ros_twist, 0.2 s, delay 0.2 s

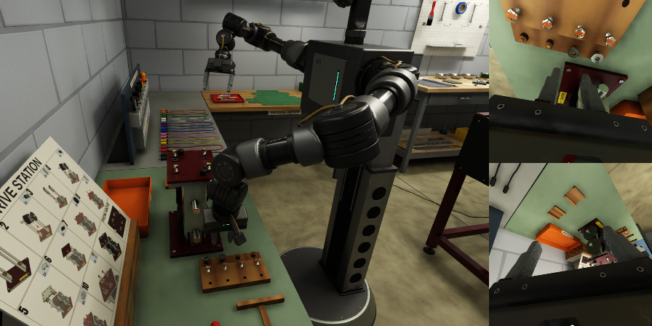R 455 -333 1123, 25 40 -88, -85 53 0, 100. L 544 302 843, -1 -34 -94, 100 -1 -1, 34. Camera 667 950 1394, -24 -87 -43, -97 24 4

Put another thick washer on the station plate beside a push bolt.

right_twist: {linear: {x: 0.000, y: 0.000, z: 0.000}, angular: {x: 0.00, y: 0.00, z: 0.00}}
right_gripper: {position: 0.100}
left_twist: {linear: {x: -0.001, y: 0.001, z: -0.005}, angular: {x: 0.00, y: 0.00, z: 0.00}}
left_gripper: {position: 0.034}
